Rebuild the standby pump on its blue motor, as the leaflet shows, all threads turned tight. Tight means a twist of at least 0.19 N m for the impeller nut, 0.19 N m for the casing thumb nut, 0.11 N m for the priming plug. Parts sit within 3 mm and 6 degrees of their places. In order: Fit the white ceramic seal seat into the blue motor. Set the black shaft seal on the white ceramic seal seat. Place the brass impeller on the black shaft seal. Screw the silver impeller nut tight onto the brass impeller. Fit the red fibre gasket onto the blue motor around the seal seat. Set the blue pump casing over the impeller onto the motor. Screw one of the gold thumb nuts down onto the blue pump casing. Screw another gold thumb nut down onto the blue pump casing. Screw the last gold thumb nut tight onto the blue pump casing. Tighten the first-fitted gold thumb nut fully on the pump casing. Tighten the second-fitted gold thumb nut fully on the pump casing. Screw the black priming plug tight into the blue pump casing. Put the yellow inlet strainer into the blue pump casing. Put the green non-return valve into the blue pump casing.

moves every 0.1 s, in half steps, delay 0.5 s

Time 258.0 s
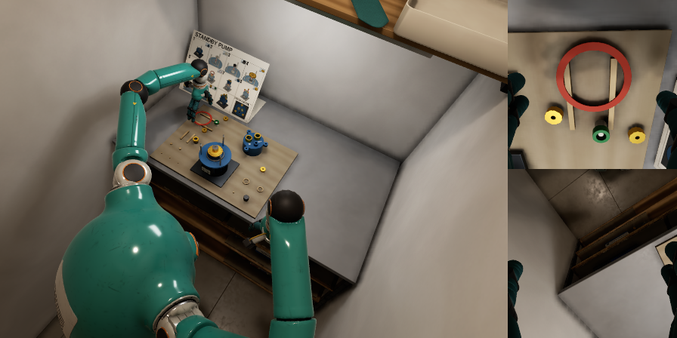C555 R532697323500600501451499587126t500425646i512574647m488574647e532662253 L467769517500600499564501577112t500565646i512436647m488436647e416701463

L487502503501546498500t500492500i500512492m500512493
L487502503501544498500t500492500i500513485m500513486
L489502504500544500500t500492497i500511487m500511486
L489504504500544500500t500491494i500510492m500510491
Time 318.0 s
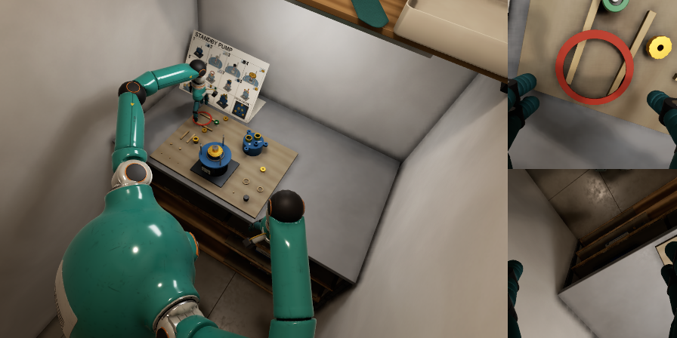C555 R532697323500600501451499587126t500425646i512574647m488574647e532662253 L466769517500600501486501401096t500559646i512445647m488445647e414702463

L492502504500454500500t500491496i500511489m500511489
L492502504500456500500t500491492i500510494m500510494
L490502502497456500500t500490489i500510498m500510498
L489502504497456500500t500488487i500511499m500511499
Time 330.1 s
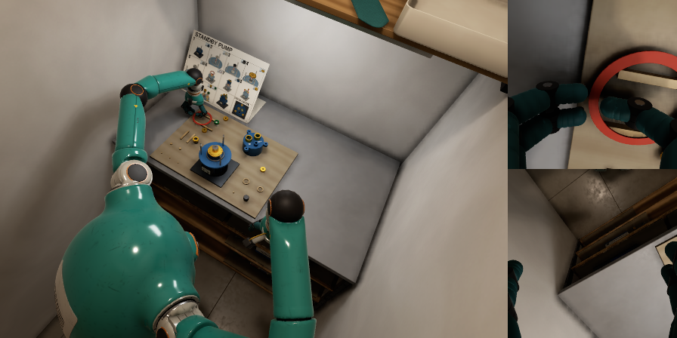C555 R532697323500600501451499587126t500425646i512574647m488574647e532662253 L458782521495600503591506459015t500518630i512485630m488485631e415705463

L500490500
L500482500
L500474500
L500472500
L500480500
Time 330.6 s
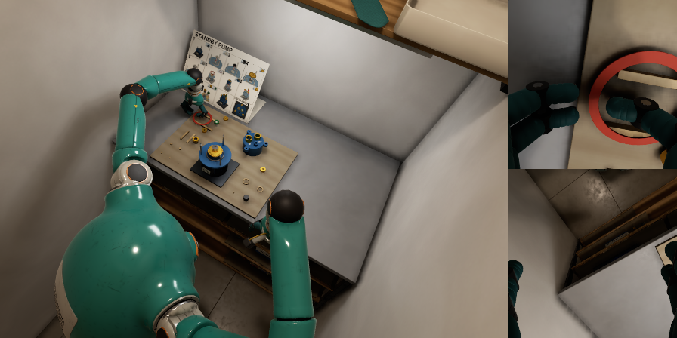C555 R532697323500600501451499587126t500425646i512574647m488574647e532662253 L458782521495600503591506459022t500520630i512481631m488481631e415705463

hold
hold
hold
Lt500502502i500498502m500498502
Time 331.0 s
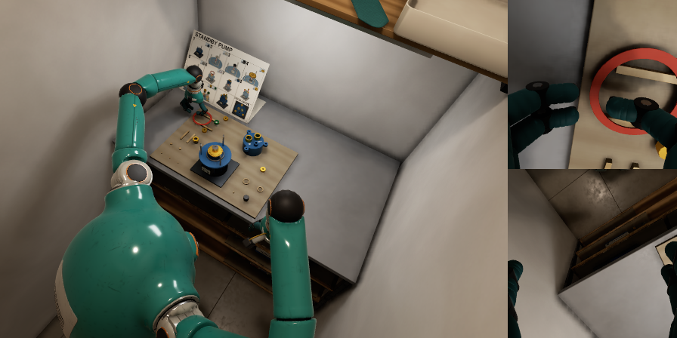C555 R532697323500600501451499587126t500425646i512574647m488574647e532662253 L459777521495600503591506460022t500520630i512481631m488481631e414704463

Lt500513511i500487511m500486511
Lt500533517i500467517m500466517
Lt500544514i500457514m500457514
Lt500538506i500462506m500463506
Lm500479500
Lt500513498i500487498m500487498
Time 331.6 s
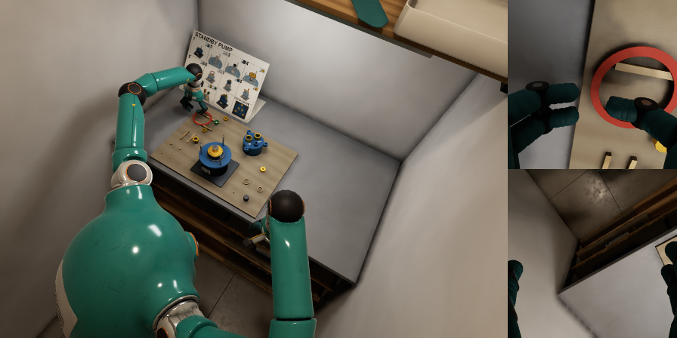C555 R532697323500600501451499587126t500425646i512574647m488574647e532662253 L459776521495600503591506460024t500521631i512480632m488480632e414704463

Lm500493498
hold
L505496497498526499500t500491499i500508499m500508499
L513488493496570499500t500488500i500511500m500511500
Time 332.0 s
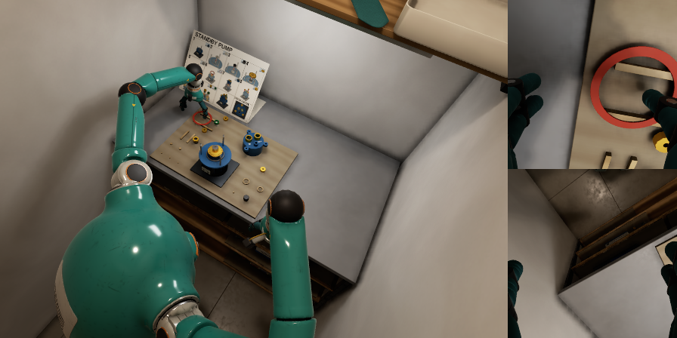C555 R532697323500600501451499587126t500425646i512574647m488574647e532662253 L459776521495600503591506460106t500562648i512439649m488439649e414704463

L520482491496600499500t500490499i500511500m500511500e506490499
L524482489496612499500t500498500i500499500m500499500
L524482489496614499500t500498501i500502501m500502501
L522484489496612499500t500500499i500503500m500503500
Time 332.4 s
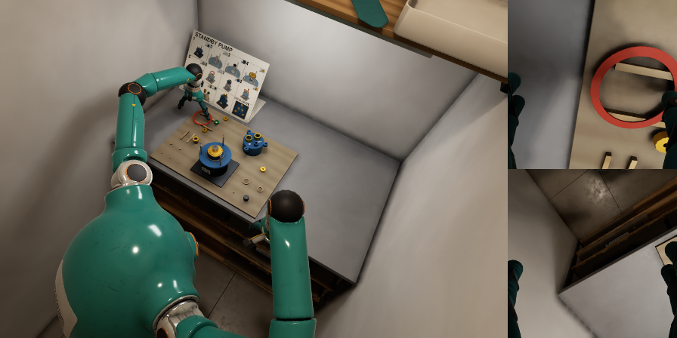C555 R532697323500600501451499587126t500425646i512574647m488574647e532662253 L459776521495600503590506458126t500575646i512427647m488427647e414704463

L520482491497612497500t500498499i500504499m500503499
L522482489498612496500t500497499i500503499m500502499
L518486491500586497500t500497500i500501500
L508492496501542498500t500498500m500501500
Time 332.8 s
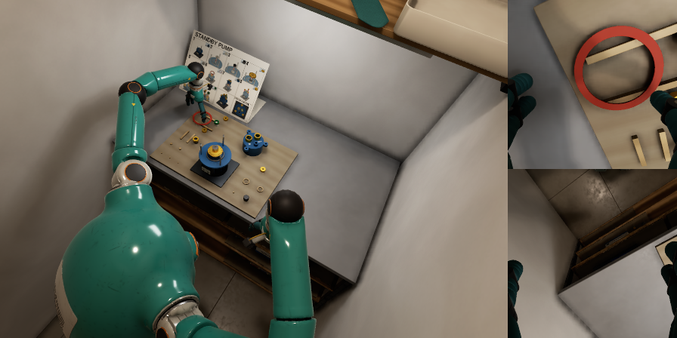C555 R532697323500600501451499587126t500425646i512574647m488574647e532662252 L463773519497600502539503408111t500564646i512436647m488436647e415702463

L501498498500512500500i500502500m500503500
L500500500i500500499m500501500
Li500499500
Lt500501500m500498500
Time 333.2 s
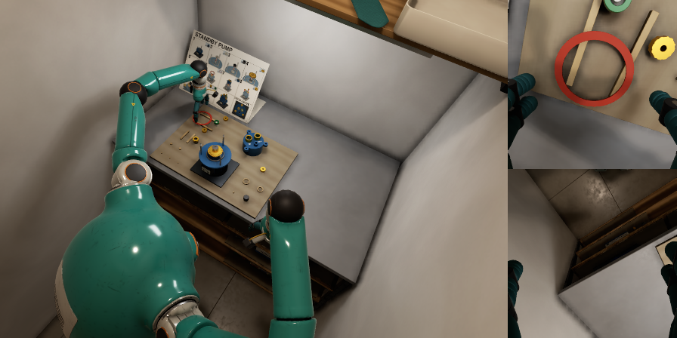C555 R532697323500600501451499587126t500425646i512574647m488574647e532662253 L467770517500600501468501405105t500562645i512440647m488440647e415702463

Lt500504501i500495501m500495501
Lt500508501i500493501m500494501
Lt500513500i500492501m500488500
Lt500509500i500490500
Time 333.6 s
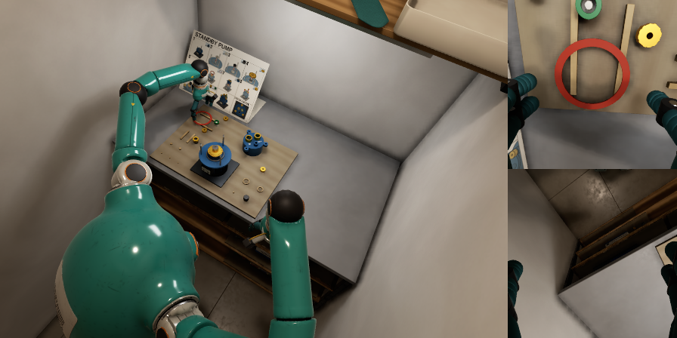C555 R532697323500600501451499587126t500425646i512574647m488574647e532662252 L468769516500600501450501413101t500560646i512442646m488442647e415702463

Li500493499m500492499
Lt500502500
Lt500502499
hold
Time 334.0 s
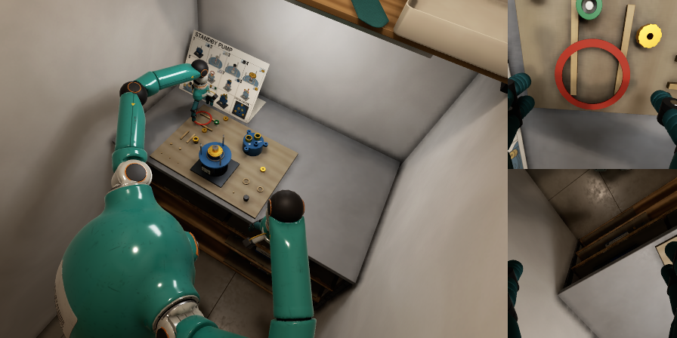C555 R532697323500600501451499587126t500425646i512574647m488574647e532662252 L468769516500600501450501413118t500568646i512433647m488434647e415702463

L497500500500488500500t500492499i500508500m500509500
L493502502500466500500t500488500i500512500m500513500
L489502504498452499500t500488500i500511500m500512500
L489504504498448499500t500491500i500511500m500511500
L489504504500448500500t500493500i500511500m500512500
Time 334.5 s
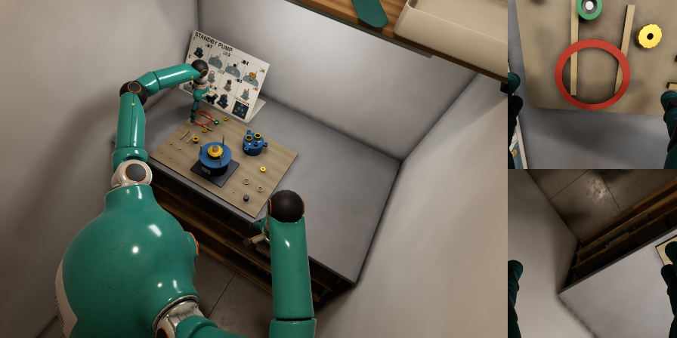C555 R532697323500600501451499587126t500425646i512574647m488574647e532662252 L468769516500600501450501413126t500574646i512427647m488426646e415702463

L489504504499446502500t500494500i500511500m500512500
L489502504499446502500t500494500i500511500m500512500
L492502504500448500500t500494500i500511497m500512495
L489502504500448500500t500493500i500511493m500512491
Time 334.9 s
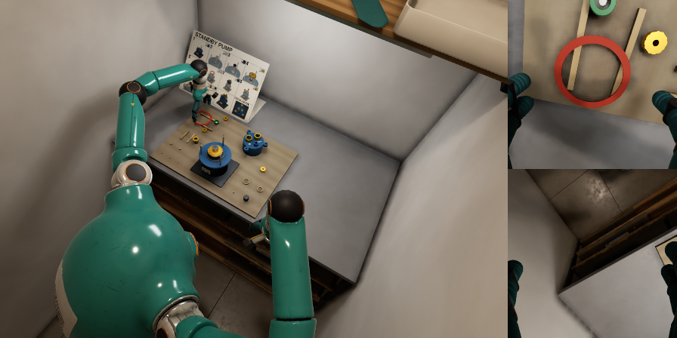C555 R532697323500600501451499587126t500425646i512574647m488574647e532662252 L467769517501600501470501405109t500564646i512438647m488438647e415702463

L489504504498448499500t500492500i500512487m500513485
L489504504498448499500t500491497i500512487m500511488
L489504504500448500500t500491493i500511490m500510492e497492497
L489502504500446500500t500491490i500510495m500510497
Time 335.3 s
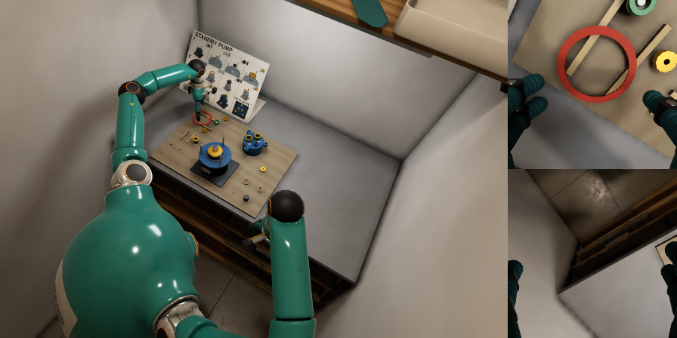C555 R532697323500600501451499587126t500425646i512574647m488574647e532662252 L465770518500600500514500401085t500555646i512452647m488453647e414702463

L490502502500446500500t500488487i500509499m500511500
L487504503499448502500t500489490i500505500m500505500
L489504504499448502500t500491494i500505500m500505500
L490502502500448500500t500494498i500505500m500503500
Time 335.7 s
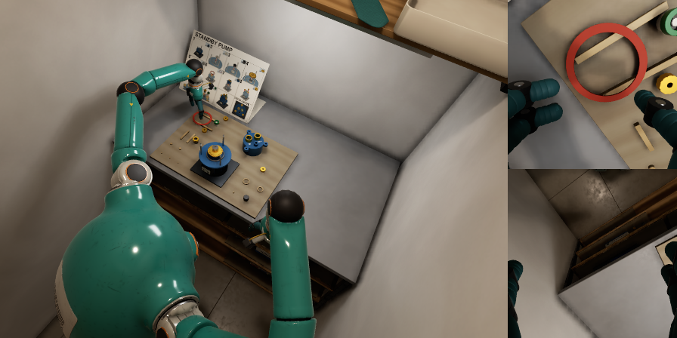C555 R532697323500600501451499587126t500425646i512574647m488574647e532662252 L462771518501600500550500414059t500545644i512468633m488469632e413702462

L490502502500448500500t500495500
L493502502498458499500t500494500
L496502502t500496500i500500499
L499502502500496500500t500496499i500502499m500502499
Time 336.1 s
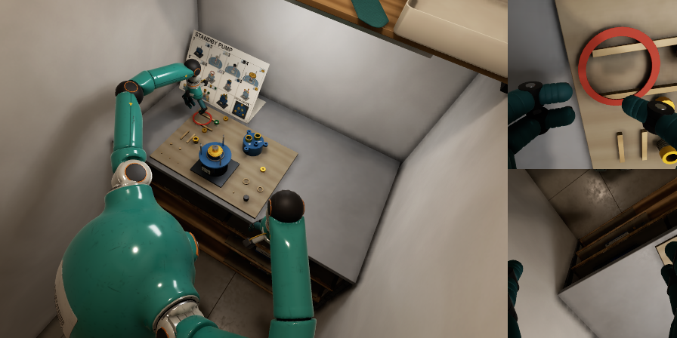C555 R532697323500600501451499587126t500425646i512574647m488574647e532662252 L460771519500600500580500440036t500531631i512477631m488479631e412701462

Lt500498500i500501500m500501500
Lt500498499i500502500m500502499
L498510499t500499500i500500501m500500501
L498530499t500497499i500502499m500501499
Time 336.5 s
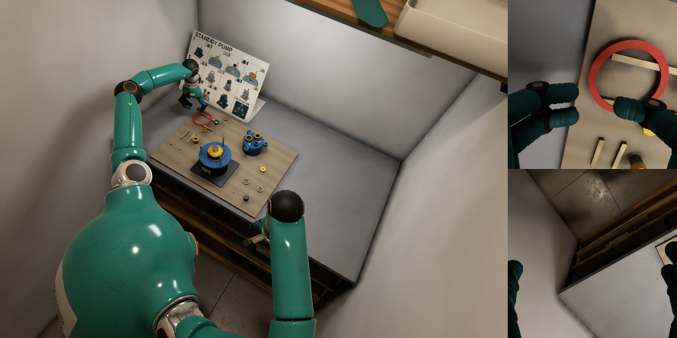C555 R532697323500600501451499587126t500425646i512574647m488574647e532662252 L458772520501600500595499469025t500524630i512481631m488482631e411701462

L500544500t500498500i500499500m500499500
L500544500m500499500
L500536500
L500528500
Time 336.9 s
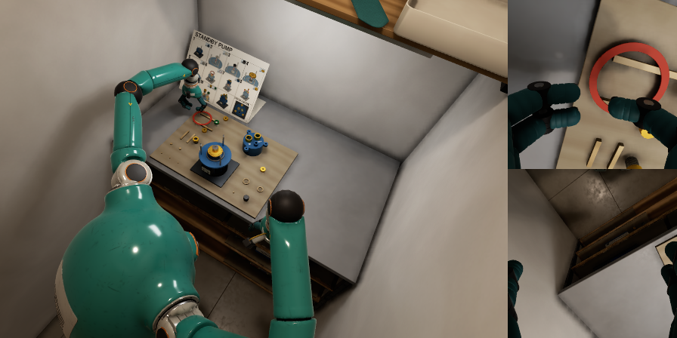C555 R532697323500600501451499587126t500425646i512574647m488574647e532662252 L458772520500600500595500469022t500522629i512482630m488483630e411701462

L500516500
L500508500
hold
hold
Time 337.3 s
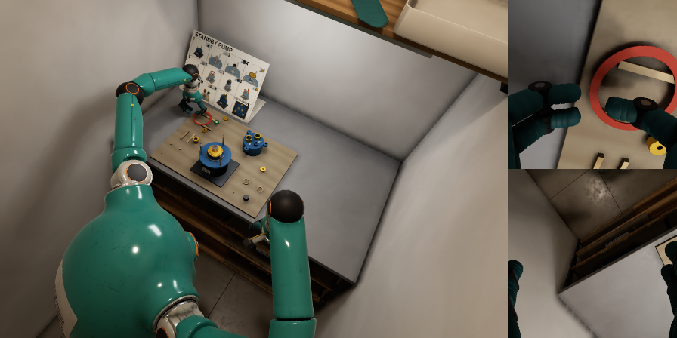C555 R532697323500600501451499587126t500425646i512574647m488574647e532662252 L458780520500600500595500469020t500519629i512482630m488483630e412704463

Lt500495500i500505500m500505500
hold
Lm500505500
Lt500497500i500505500m500505500
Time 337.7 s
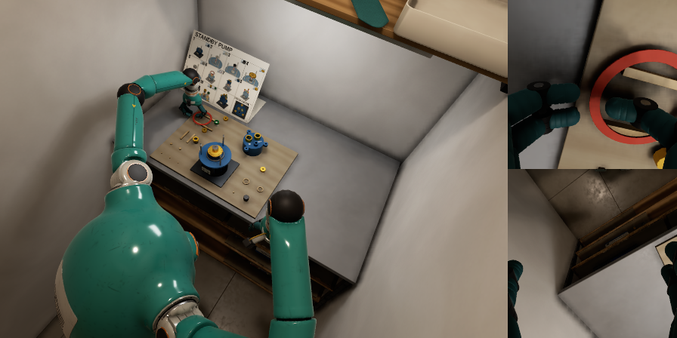C555 R532697323500600501451499587126t500425646i512574647m488574647e532662252 L458784520500600500595500469020t500519629i512482630m488482630e413705463

Lt500497500i500505500m500505500
Lt500497500m500505500
Lt500496500i500505500m500505500
Lt500496500i500505500m500505500
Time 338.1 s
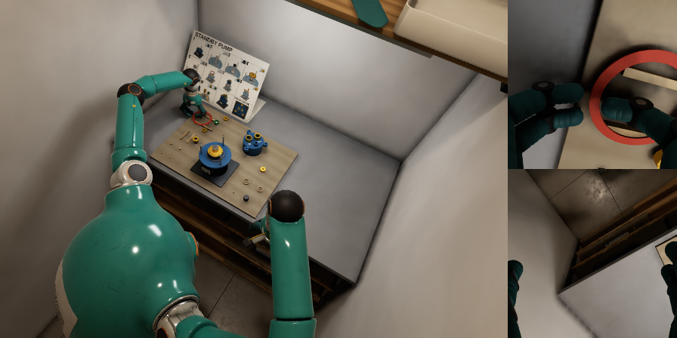C555 R532697323500600501451499587126t500425646i512574647m488574647e532662252 L458784520500600500595500469011t500515629i512486630m488487630e413705463

Lt500496500i500505500m500504500
Lt500499499i500501499m500501499
Lt500497497i500502497m500502497
hold
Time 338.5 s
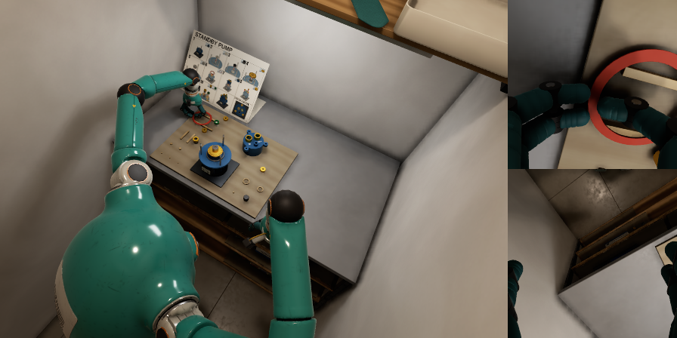C555 R532697323500600501451499587126t500425646i512574647m488574647e532662252 L458784520500600500595500469004t500512629i512491630m488491631e413705463

L500496500t500496498i500504498m500504498
L500488500
L500476500
L500466500
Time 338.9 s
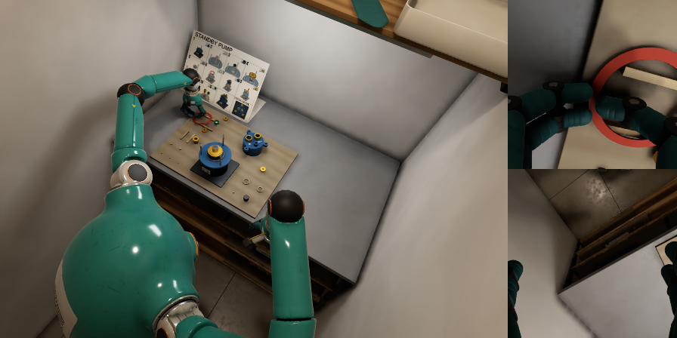C555 R532697323500600501451499587126t500425646i512574647m488574647e532662252 L458784520500600500595500469002t500511630i512492631m488493631e413705463

L500470500
L500484500
hold
hold
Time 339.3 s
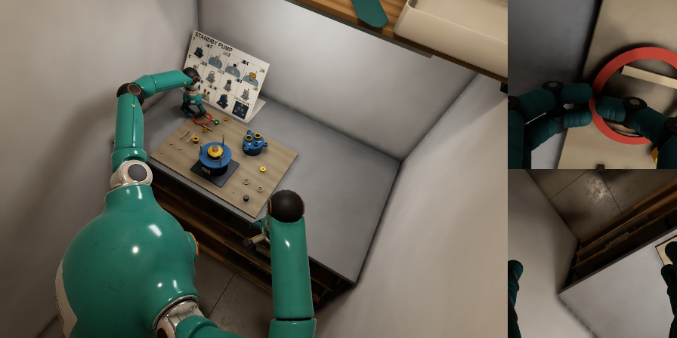C555 R532697323500600501451499587126t500425646i512574647m488574647e532662252 L458781520500600500595500469002t500512630i512492631m488493631e412704463

hold
L497498495505500491500
L495496491508500483500
L493496492506498487500
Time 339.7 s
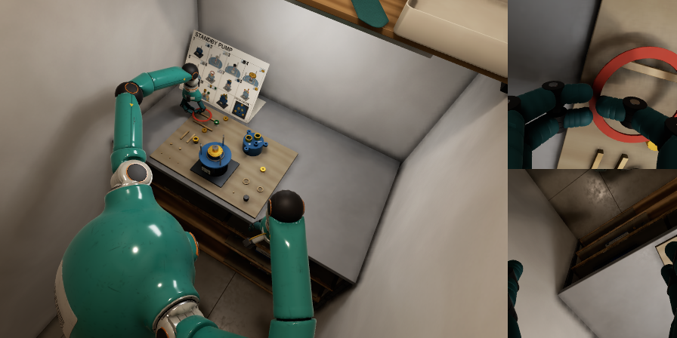C555 R532697323500600501451499587126t500425646i512574647m488574647e532662252 L458777520500600500595500469002t500512630i512492631m488493631e411703462

hold
hold
L502500501
hold
hold
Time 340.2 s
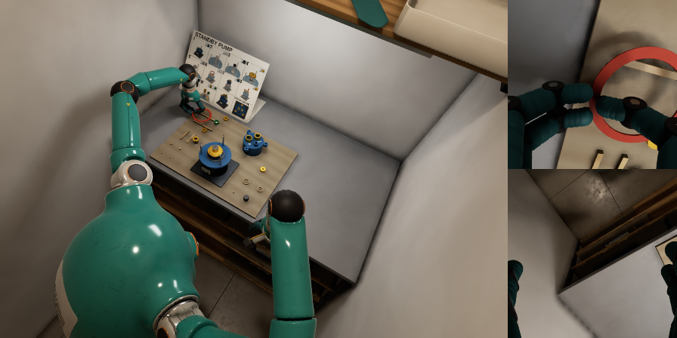C555 R532697323500600501451499587126t500425646i512574647m488574647e532662252 L457776519508600504595494469002t500512630i512492631m488493631e406700460

L497508500501500498500
L497518500
L497522500
L500520500
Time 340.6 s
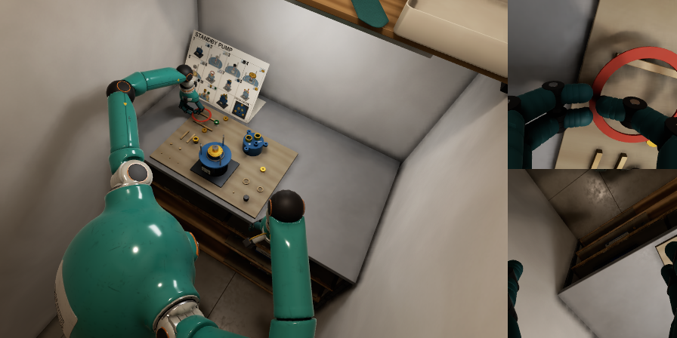C555 R532697323500600501451499587126t500425646i512574647m488574647e532662252 L457776519509600504595493470002t500512630i512492631m488493631e405700460

L500516500
L501514498
hold
L500502500t500495496m500502499
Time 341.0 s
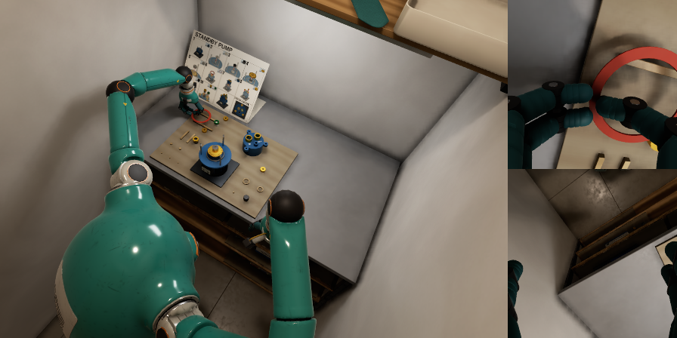C555 R532697323500600501451499587126t500425646i512574647m488574647e532662252 L457779519509599504595493469002t500512630i512492631m488493631e405700460

hold
hold
Lt500496498i500503499m500502499
Lt500499500i500501500m500501500
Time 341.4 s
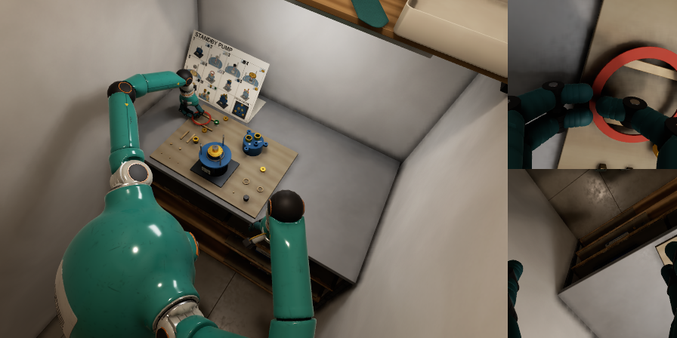C555 R532697323500600501451499587126t500425646i512574647m488574647e532662252 L457782518509599504595493469002t500512630i512492631m488493631e406701461

Lt500501500i500499500m500499500
Lt500503500i500498500m500498500
Lt500504500i500496500m500496500
Lt500507500i500492500m500491500
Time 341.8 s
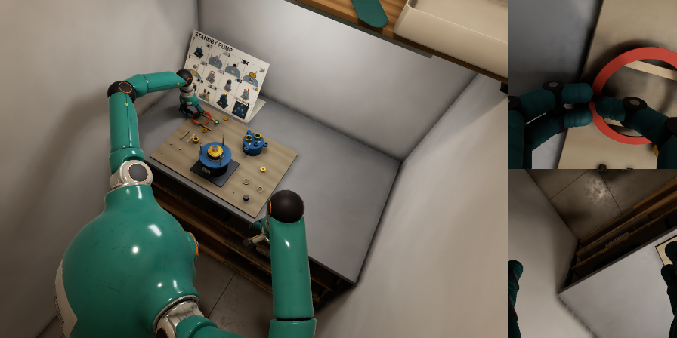C555 R532697323500600501451499587126t500425646i512574647m488574647e532662252 L457782519509599504595492469002t500511630i512492631m488493631e406701461

Lt500507500i500491500m500489500
Lt500505499
hold
hold
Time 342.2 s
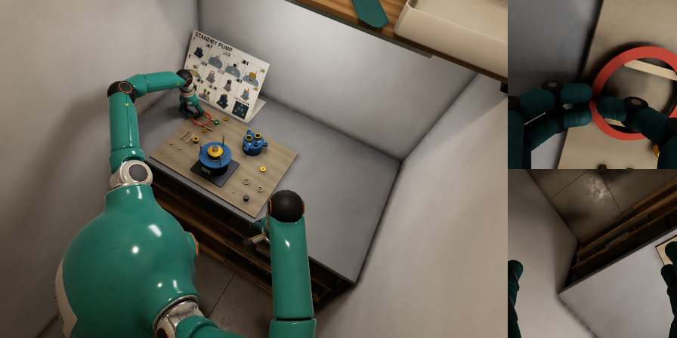C555 R532697323500600501451499587126t500425646i512574647m488574647e532662252 L457782519509599504595493469006t500514630i512490631m488492631e406701461

Lm500500499
hold
hold
L500490500
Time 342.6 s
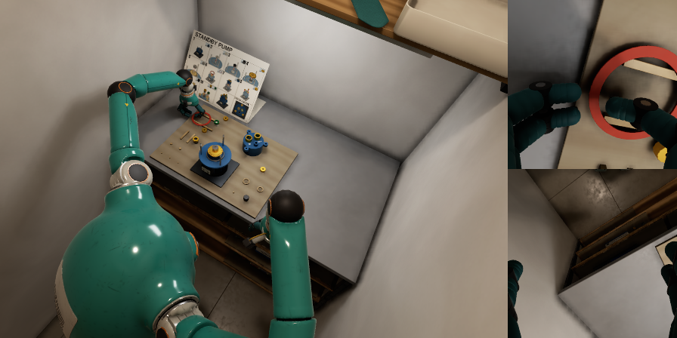C555 R532697323500600501451499587126t500425646i512574647m488574647e532662252 L457782519509599504595492469021t500520629i512482631m488481631e406701461

L500480500
L500472500
L500472500
L500482500
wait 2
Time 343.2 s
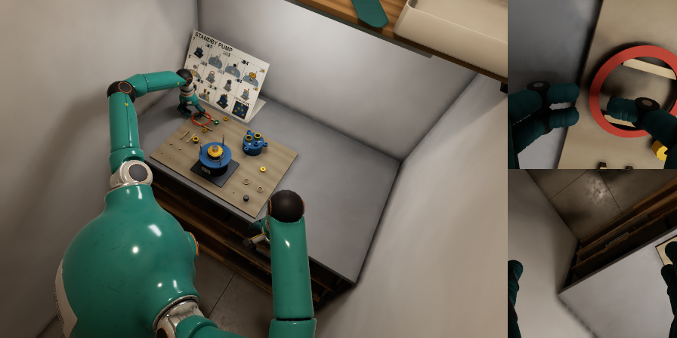C555 R532697323500600501451499587126t500425646i512574647m488574647e532662252 L457780519509599504595492469022t500521629i512481631m488481630e405701460

hold
Lt500502503i500497502m500497503
Lt500512511i500486510m500486511
Lt500530518i500466517m500466518
